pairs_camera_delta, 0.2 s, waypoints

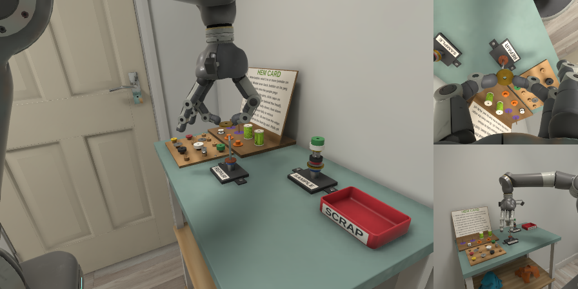R 21 -52 553, 8 92 38, -95 -4 29, 26, tips 0 -27 159, 30 103 172, 0 22 160, -30 102 173. Base. Camera 300, -8 -92 -38

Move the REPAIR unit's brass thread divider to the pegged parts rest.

position x=-34 y=-11 z=+18 rotation rx=-0.1 ry=+0.1 rz=+0.0 grip=-15 thumb thumb_x=+0 thumb_y=+10 thumb_z=-5 index index_x=+0 index_y=-5 index_z=+2 middle middle_x=+0 middle_y=-16 middle_z=-8 ring ring_x=+0 ring_y=-4 ring_z=+2 | base forward=+0 left=+0 turn_left=+0.0
